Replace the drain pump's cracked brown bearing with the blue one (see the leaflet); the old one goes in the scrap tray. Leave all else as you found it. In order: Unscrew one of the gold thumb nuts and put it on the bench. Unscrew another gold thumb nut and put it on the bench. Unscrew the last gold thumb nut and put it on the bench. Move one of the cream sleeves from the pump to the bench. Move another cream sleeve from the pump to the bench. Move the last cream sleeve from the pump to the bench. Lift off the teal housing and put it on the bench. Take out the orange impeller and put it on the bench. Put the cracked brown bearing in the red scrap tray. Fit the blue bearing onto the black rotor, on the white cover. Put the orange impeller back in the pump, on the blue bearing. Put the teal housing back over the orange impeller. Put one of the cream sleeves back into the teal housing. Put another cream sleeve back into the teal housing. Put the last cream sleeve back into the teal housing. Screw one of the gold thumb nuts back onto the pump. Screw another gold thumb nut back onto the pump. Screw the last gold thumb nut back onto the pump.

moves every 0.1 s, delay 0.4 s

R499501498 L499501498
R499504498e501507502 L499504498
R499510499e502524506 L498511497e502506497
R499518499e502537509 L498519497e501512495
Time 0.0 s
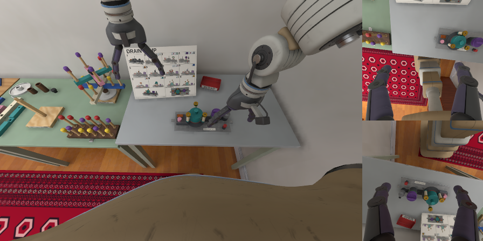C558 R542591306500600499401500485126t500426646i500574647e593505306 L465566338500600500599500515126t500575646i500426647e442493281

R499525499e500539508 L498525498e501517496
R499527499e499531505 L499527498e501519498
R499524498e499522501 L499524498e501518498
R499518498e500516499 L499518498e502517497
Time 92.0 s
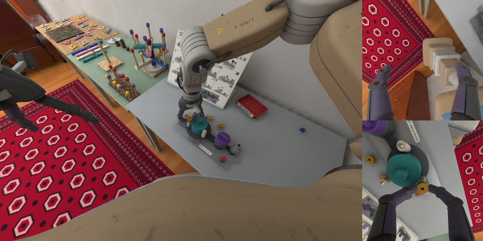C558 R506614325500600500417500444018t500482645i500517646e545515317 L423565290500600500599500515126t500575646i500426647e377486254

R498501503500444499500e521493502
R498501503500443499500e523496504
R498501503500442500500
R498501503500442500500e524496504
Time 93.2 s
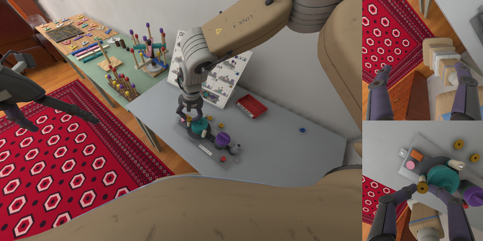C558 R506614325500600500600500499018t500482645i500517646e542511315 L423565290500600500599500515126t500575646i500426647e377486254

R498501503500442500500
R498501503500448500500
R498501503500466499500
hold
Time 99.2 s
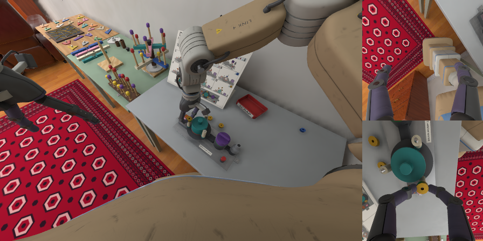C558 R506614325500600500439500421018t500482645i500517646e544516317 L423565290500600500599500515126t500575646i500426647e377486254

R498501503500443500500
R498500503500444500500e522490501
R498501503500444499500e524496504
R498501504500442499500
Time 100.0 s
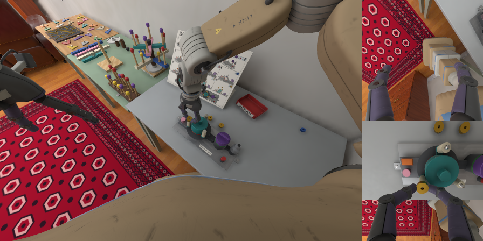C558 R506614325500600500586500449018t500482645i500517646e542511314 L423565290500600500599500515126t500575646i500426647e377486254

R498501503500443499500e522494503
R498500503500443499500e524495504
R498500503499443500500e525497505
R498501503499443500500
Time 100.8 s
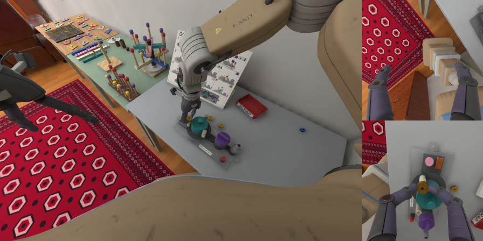C558 R506614325500600500540500592018t500482645i500517646e542511314 L423565290500600500599500515126t500575646i500426647e377486254

hold
R498501503500502500500t500511496i500482493
R498500503500507500500t500504499i500494498
R498499503500526500500t500499500i500501500
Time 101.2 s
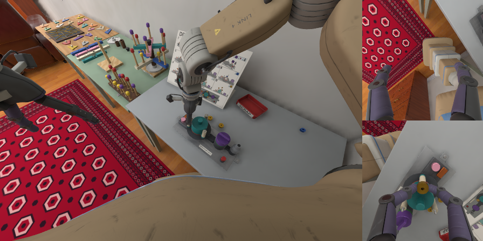C558 R507614325500600500512500599018t500482645i500517646e541509313 L423565290500600500599500515126t500575646i500426647e377486254

R498499503500546500500t500497500i500503500
R498499503500555500500t500495500i500503500
R499501503500558499500
R499502504500558499500t500499499i500501499
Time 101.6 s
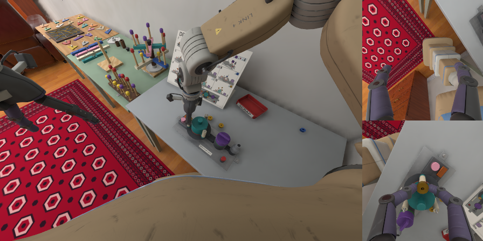C558 R506613325500600500529500596021t500482646i500519647e542510314 L423565290500600500599500515126t500575646i500426647e377486254

R499502504500559500500t500499500i500502500
R498502504500558500500i500502500
R498502503500557500500e527504506
R498502503500557500500t500499501
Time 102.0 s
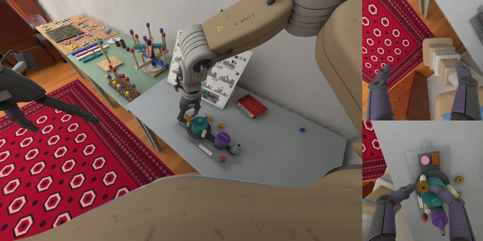C558 R506613325500600500590500543028t500477645i500522647e544514316 L423565290500600500599500515126t500575646i500426647e377486254

R498501503500558499500
R498502504500557499500
R498502503500558500500
R498502503500557500500e527503505
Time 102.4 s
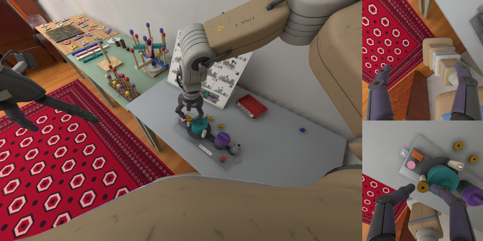C558 R506613325500600500591500459030t500476646i500523647e546518318 L423565290500600500599500515126t500575646i500426647e377486254

R499502503500557500500e524497503
R498502503500557500500
R498501503500558500500e524498503
R498502504500558500500e525498503
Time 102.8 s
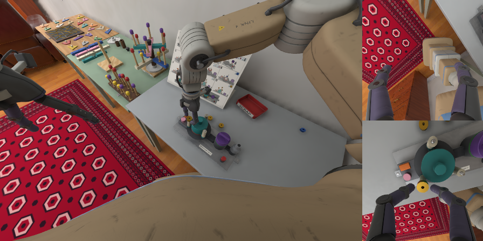C558 R506613325500600500528500404031t500476646i500523647e547521319 L423565290500600500599500515126t500575646i500426647e377486254

R498502503499557500500e525498503
R498502503499557500500e524497503
R498501503500558500500
R498501503500558500500e525497503
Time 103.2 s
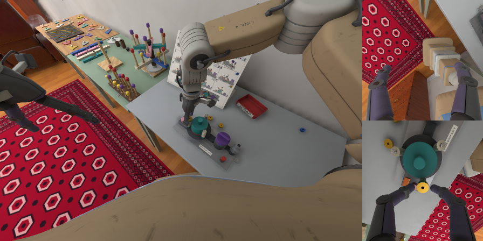C558 R506613325500600501446501416031t500476646i500523647e547521319 L423565290500600500599500515126t500575646i500426647e377486254

R498502503500557500500
R497502503500557500500e523495502
R497502504500557500500
R498503503500558500500
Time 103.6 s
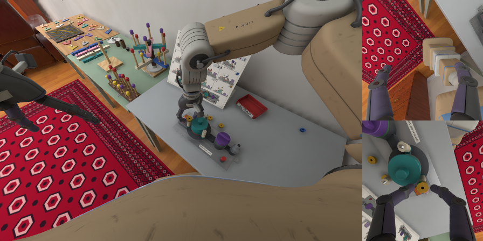C558 R507613325500600500401500486031t500476646i500523647e548522319 L423566290500600500599500515126t500575646i500426647e377486254

R499504503500554500500e528508506
R498504504500534500500e525502504
R498503503500513500500e524500503
hold
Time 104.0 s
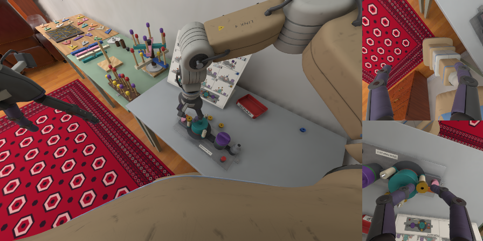C558 R506613325500600500424500565031t500476646i500523647e548523320 L423565290500600500599500515126t500575646i500426647e377486254

hold
R498502504499498499500t500506500i500495500
R498502504499497500500
R498502503499497500500t500506500i500495500
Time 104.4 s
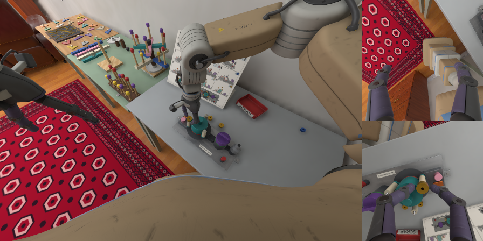C558 R506613325500600500448500585031t500476646i500523647e548524320 L423565290500600500599500515126t500575646i500426647e377486254

R498502503500497500500t500502499i500499499
R498502503500495499500t500506497i500493497
R497502503500489499500t500511495i500484494
R497501503500472500500t500516493i500477490
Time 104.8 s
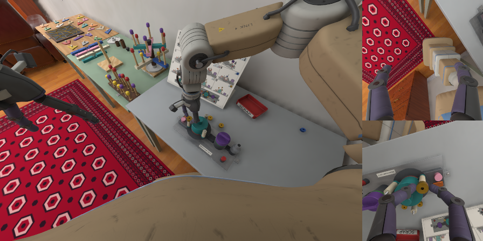C558 R507613325500600500445500584022t500481647i500519647e548524320 L423565290500600500599500515126t500575646i500426647e377486254

R498501503499453500500t500515494i500478491
R498501503499445500500t500516494e523488501
R498501503500444500500
R498501503500443500500
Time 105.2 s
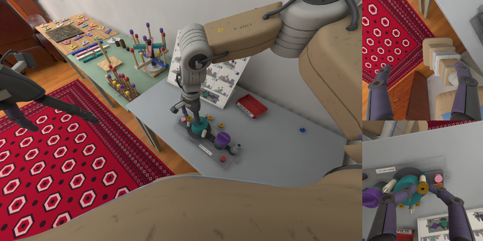C558 R506614325500600500428500570018t500482645i500517646e548523320 L423565290500600500599500515126t500575646i500426647e377486254

R498501503500442499500e519485499
R498501503500444499500
R498501503500444500500
R498501503500444500500
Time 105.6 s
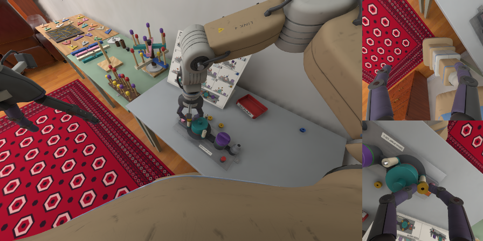C558 R507614325500600500400500493018t500483646i500517646e547520319 L423565290500600500599500515126t500575646i500426647e377486254

R498501503500442500500e518484498
R498501503500442499500
R498501503500442499500
R498501503500443500500
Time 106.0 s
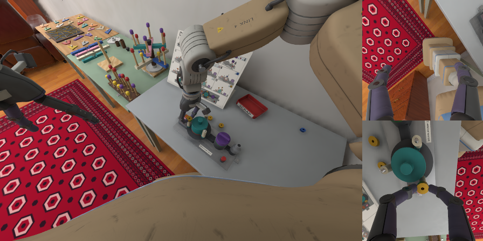C558 R507614325500600500438500421018t500483646i500517646e545516317 L423565290500600500599500515126t500575646i500426647e377486254

R498501503500443500500e521490501
R498501503500443500500
R498501503500442499500e522494503
R498501503500443499500
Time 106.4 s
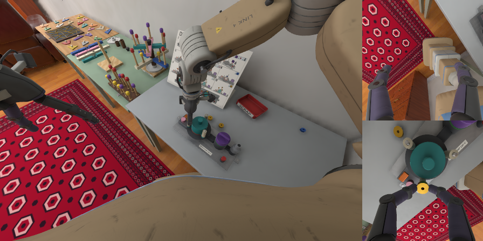C558 R507614325500600500519500402018t500483646i500517646e543511315 L423565290500600500599500515126t500575646i500426647e377486254

R498501503500443500500e524495504
R498501503500442500500
R499501503500443500500e524496504
R498501503500442499500e524496504
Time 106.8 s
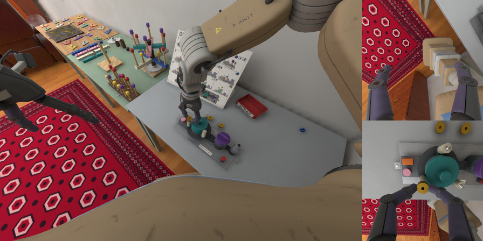C558 R506614325500600500586500449018t500483646i500518646e542511314 L423565290500600500599500515126t500575646i500426647e377486254

R498501504500442499500e523496504
R498501503500444500500e523494503
R498501503500443500500e524493503
R498501504500444500500
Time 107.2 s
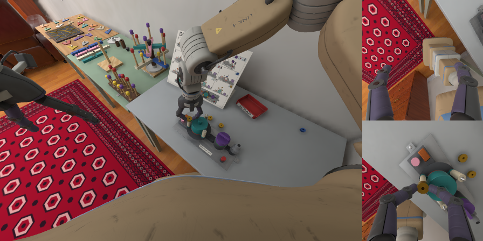C558 R506614325500600500595500532018t500483646i500518646e542511315 L423565290500600500599500515126t500575646i500426647e377486254

R498501504500446500500
R498500503500466499500
R498501504500487499500
R498501504
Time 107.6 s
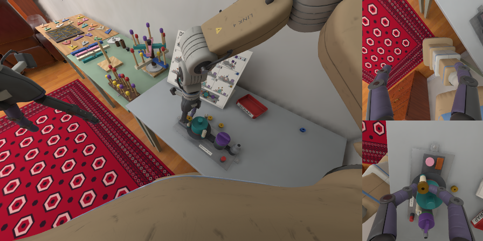C558 R506614325500600500539500592018t500483646i500518646e542510314 L423565290500600500599500515126t500575646i500426647e377486254

hold
Rt500511495i500483493
R498501504500502500500t500504499i500494498
R498501504500507500500t500499500i500501500
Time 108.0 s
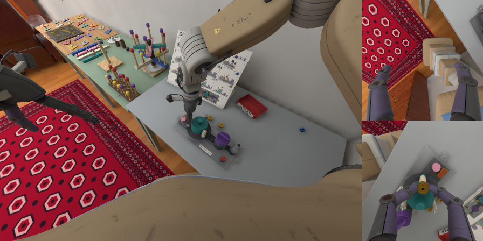C558 R506613325500600500510500600018t500483646i500518646e541509313 L423565290500600500599500515126t500575646i500426647e377486254

R498499503500525500500t500497500i500503500
R498499504500544499500t500496500i500505500
R499500504500553499500
R499501504500556499500t500498500i500502500
R499502503500556500500t500498500
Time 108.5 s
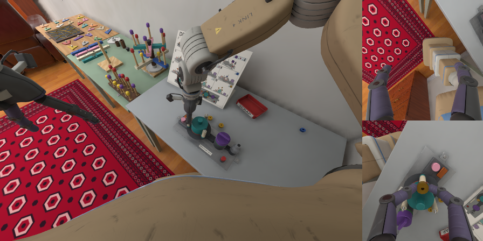C558 R506613325500600500519500598021t500481646i500519646e542509314 L423565290500600500599500515126t500575646i500426647e377486254

R499502503500556500500i500501500
R498502503500556499500e527502506
R498502503500556499500t500499500
R498501503500556499500
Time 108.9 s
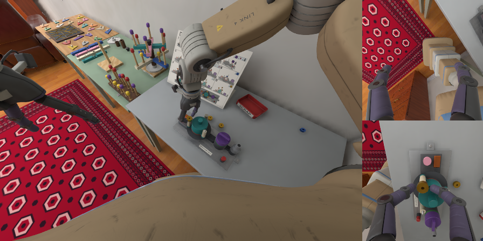C558 R506612326500600500583500556029t500477646i500523646e544513316 L423565290500600500599500515126t500575646i500426647e377486254

R498501504500555500500
R498502504500555500500
R498502503500555499500
R498502503500554499500
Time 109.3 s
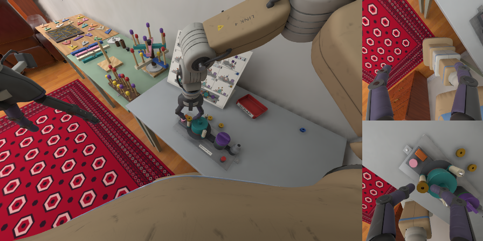C558 R507612325500600500597500476031t500476646i500524646e546517318 L423565290500600500599500515126t500575646i500426647e377486254

R498502503500556499500e526505505
R498502503500556500500e525498503
R498502503500556500500
R498502503499556500500e525497503
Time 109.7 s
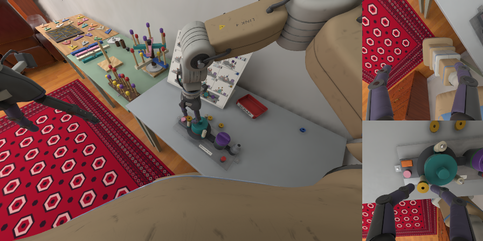C558 R506612325500600500549500413031t500476646i500524646e547521319 L423565290500600500599500515126t500575646i500426647e377486254

R498502503499556500500e525497503
R498501503500556499500e524498503
R498502503500556499500e524497503
R497502503500555500500
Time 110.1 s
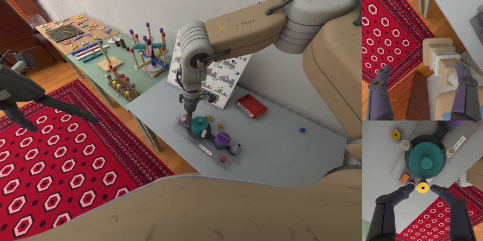C558 R507612325500600500469500405031t500476646i500524646e548522319 L423565290500600500599500515126t500575646i500426647e377486254

R498502503500556500500e525497503
R498502504500556500500
R498501503500555500500e525498503
R498503503500555500500e525497503
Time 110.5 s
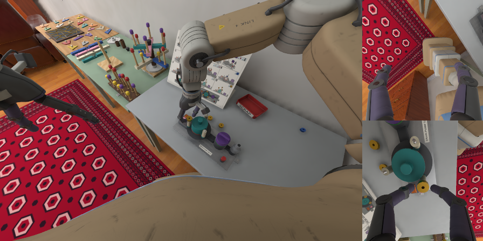C558 R507613326500600500409500459031t500476646i500524646e548522319 L423565290500600500599500515126t500575646i500426647e377486254

R498504503499552499500
R498504503499532500500
R498503504500511500500
R498502503
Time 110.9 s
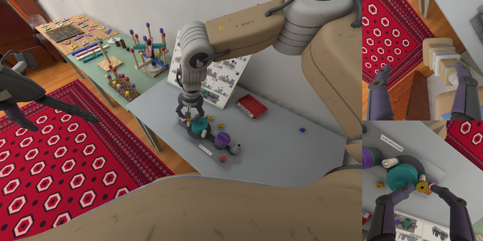C558 R507613326500600500408500540031t500476646i500524646e548522319 L423565290500600500599500515126t500575646i500426647e377486254

hold
Rt500505500i500496500
R498502502500498499500
Rt500505500i500496500
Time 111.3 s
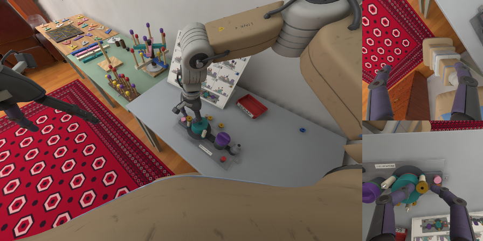C558 R507613326500600500431500572031t500476646i500524646e548523320 L423565290500600500599500515126t500575646i500426647e377486254

R498502502500497500500t500504500i500496500
R498502503500497500500i500496500
R498502503500495499500t500505498i500492498
R497502503500490499500t500511495i500483493
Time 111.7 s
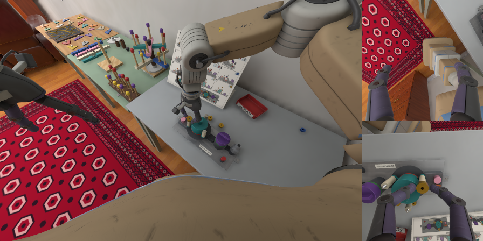C558 R507613325500600500429500571024t500480646i500521646e548523320 L423565290500600500599500515126t500575646i500426647e377486254

R498502503500472500500t500516493i500477490e522491501
R498501503500453500500
R498501503499444499500t500516494i500478491
R498501503499443499500
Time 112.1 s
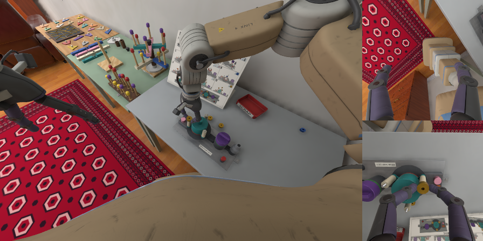C558 R507614325501600500425500566020t500482646i500519646e547523319 L423565290500600500599500515126t500575646i500426647e377486254

R498501503500444500500e521486500
R497501503500442500500
R497501502500443499500
R497501503500444499500
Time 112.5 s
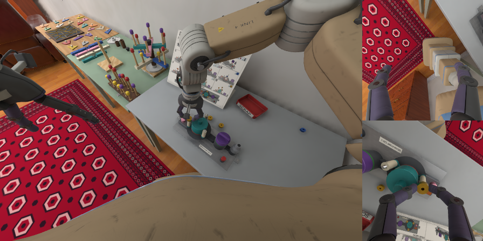C558 R507613325501600500400501505018t500483646i500518646e546519318 L423565290500600500599500515126t500575646i500426647e377486254

R498501503499444499500e518484498
R498501502499444500500
R498501502500443500500
R498501502500443500500
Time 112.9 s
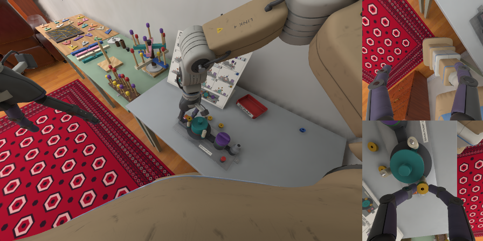C558 R506614325500600500431501428018t500482646i500517646e544515317 L423566290500600500599500515126t500575646i500426647e377487254

R498501502500442499500e520491501
R497501502500443499500
R497501502499443499500e522495503
R498501502499443499500
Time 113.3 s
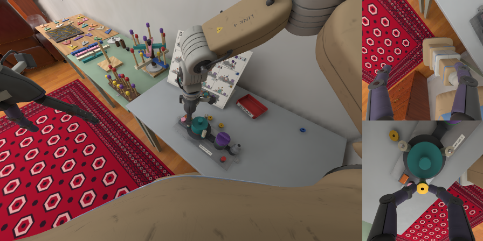C558 R507613325500600500508500400018t500482646i500517646e543511315 L423565290500600500599500515126t500575646i500426647e377486254

R498501502500443500500e524495504
R498501502500443500500
R498501502500443499500e523496504
R498501502500443499500
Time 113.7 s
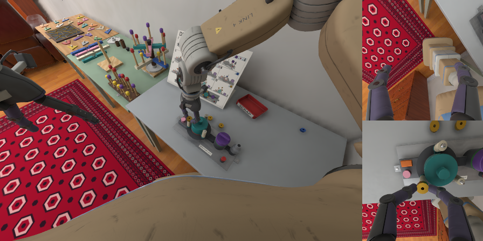C558 R506613325501600500580500440018t500482646i500517646e542510314 L423565290500600500599500515126t500575646i500426647e377486254

R498501503499444499500e524495504
R499501503499443499500
R499502503499443500500e524496504
R499501503500448500500
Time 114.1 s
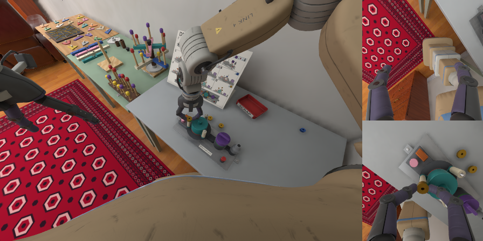C558 R506613325500600501598499521018t500483646i500518646e542510314 L423565290500600500599500515126t500575646i500426647e377486254

R498499503500467500500
R498496503500488499500
R498494503
R499493504500502500500
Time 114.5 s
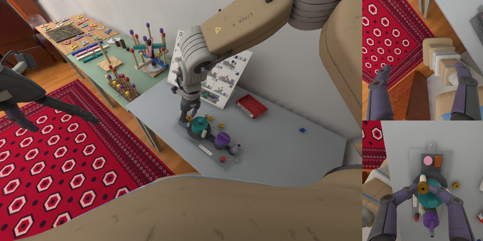C558 R506613325500600500550500586018t500483646i500518646e542510314 L423565290500600500599500515126t500575646i500426647e377486254

R502493509500511500500
R505494515500521500500
R508501522500534499500
R511509527500544499500
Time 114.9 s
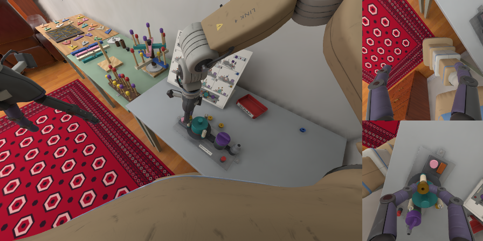C558 R506611325500600500532500595018t500483646i500518646e542507313 L423565290500600500599500515126t500575646i500426647e377486254

R513515528500549499500
R514518528500549500500
R514521529501549500500
R513523529501548499500
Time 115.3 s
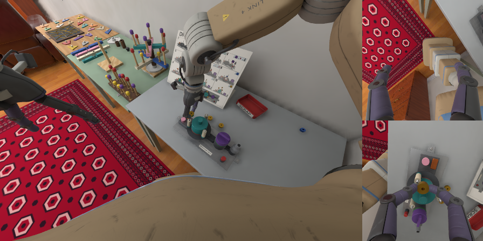C558 R509609331500600500565500576018t500483646i500518646e546510315 L423565290500600500599500515126t500575646i500426647e377486254

R513526528501549499500
R512528527501547499500
R512532526500544500500
R510532523500536500500
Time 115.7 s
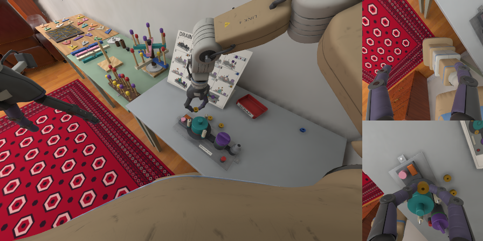C558 R516617342500600500599500512018t500483646i500518646e550521319 L423565290500600500599500515126t500575646i500426647e377486254

R507528516501524499500
R502521510501511499500
R499513506
hold
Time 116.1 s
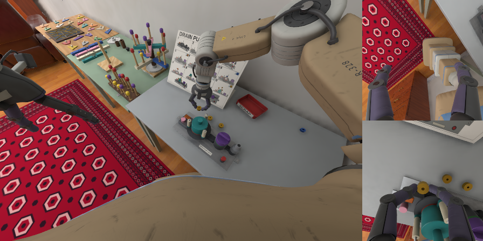C558 R522629352500600499585500447018t500483646i500518646e550534321 L423565290500600500599500515126t500575646i500426647e377486254

hold
hold
R499506504
R499509504
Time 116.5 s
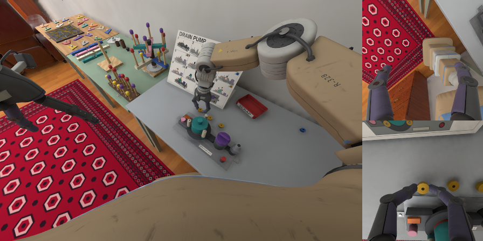C558 R523636354500600500575500434018t500483646i500518646e549539321 L423565290500600500599500515126t500575646i500426647e377486254

R498510504
R498510504
hold
R499504504
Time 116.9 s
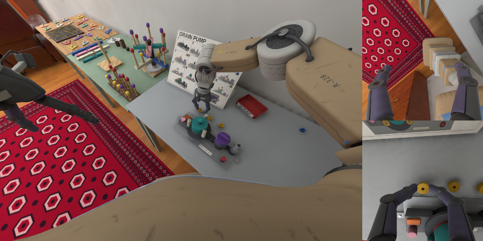C558 R523637354500600500575500434018t500483646i500518646e548539321 L423565290500600500599500515126t500575646i500426647e377486254

hold
hold
hold
hold
